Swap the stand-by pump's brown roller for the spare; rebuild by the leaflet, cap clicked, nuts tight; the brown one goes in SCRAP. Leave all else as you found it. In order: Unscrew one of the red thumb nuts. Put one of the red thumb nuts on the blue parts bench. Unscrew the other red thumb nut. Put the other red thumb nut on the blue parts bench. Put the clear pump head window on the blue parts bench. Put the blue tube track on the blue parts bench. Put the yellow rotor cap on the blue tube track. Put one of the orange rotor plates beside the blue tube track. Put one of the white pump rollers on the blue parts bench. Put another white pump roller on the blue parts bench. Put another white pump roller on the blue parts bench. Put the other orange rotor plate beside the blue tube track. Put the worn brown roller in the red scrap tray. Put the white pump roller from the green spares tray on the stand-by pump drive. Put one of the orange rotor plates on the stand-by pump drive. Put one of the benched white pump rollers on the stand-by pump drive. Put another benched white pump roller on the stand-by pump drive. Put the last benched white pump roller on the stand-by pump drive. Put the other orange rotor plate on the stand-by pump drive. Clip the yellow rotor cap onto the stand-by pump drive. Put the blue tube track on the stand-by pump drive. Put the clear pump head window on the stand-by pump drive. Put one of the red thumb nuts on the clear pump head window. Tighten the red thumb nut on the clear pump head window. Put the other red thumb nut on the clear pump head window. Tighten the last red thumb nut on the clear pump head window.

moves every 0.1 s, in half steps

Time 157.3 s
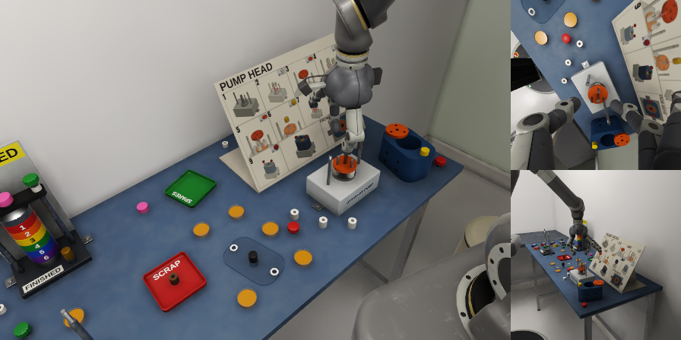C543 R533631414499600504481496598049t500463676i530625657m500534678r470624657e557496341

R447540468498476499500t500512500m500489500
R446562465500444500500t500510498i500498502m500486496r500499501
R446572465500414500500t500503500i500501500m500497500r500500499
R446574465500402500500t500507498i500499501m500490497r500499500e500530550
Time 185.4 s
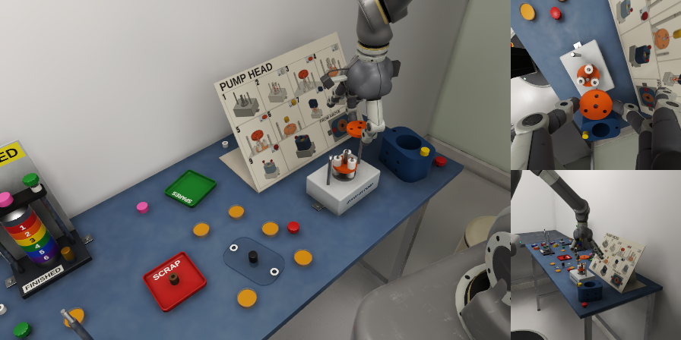C543 R545633422500600504480496598053t500461676i530608671m500537678r470603673e564499347

R461540469499506502500t500506499m500490498
R481540486m500491498
R495528496t500505499m500492498
R501514498i500501499r500506496
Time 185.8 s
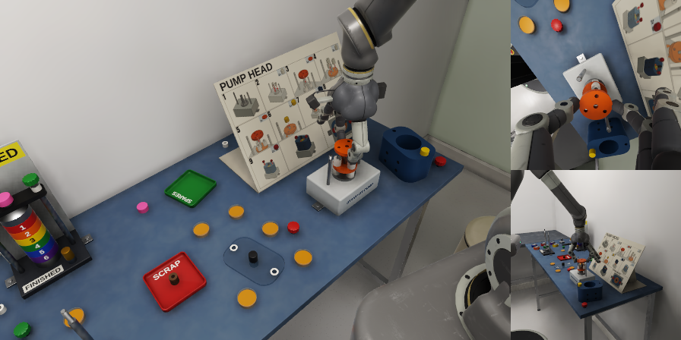C543 R539641418499600503483497598053t500461676i530608671m500537678r470603674e562501350

Rm500491498
R500500500t500507499m500489498
Rt500508498m500487497
Rr500504497
Ri500504498
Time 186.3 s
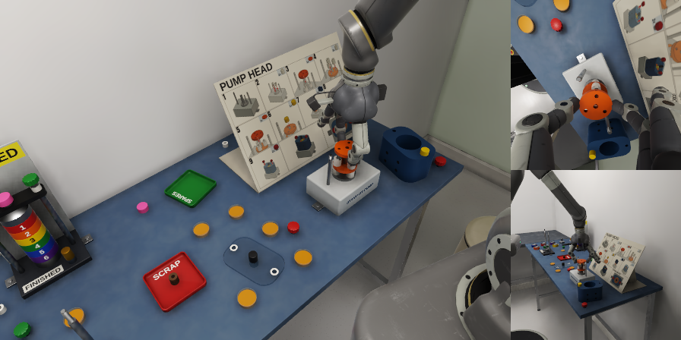C543 R540642418499600503483497598053t500461676i530604673m500537678r470604673e562501351

Rt500508499m500488498r500504498
hold
hold
R500502500i500498501r500501499
